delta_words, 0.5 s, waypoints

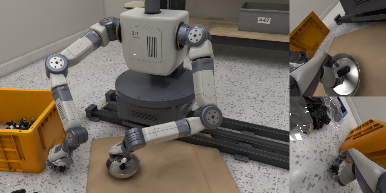R -402 856 942, -1 97 26, -100 0 -3, 45, tips 15 17 124, 24 77 125, 6 77 125, -10 40 66, -21 39 60. L -124 842 944, -1 100 1, 71 2 -71, 21, tips 15 -21 125, 15 -72 125, 6 -43 74, -10 -40 66, -21 -39 60. Base. Camera 885, -2 48 88, 100 3 0

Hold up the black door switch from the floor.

R right 0 close 1t500501500i500500500m500500500r500500500l501500500 L right 2 down 13 near 1 close 1t500500500i500500500m500500501r500500500l500500500 B500500500
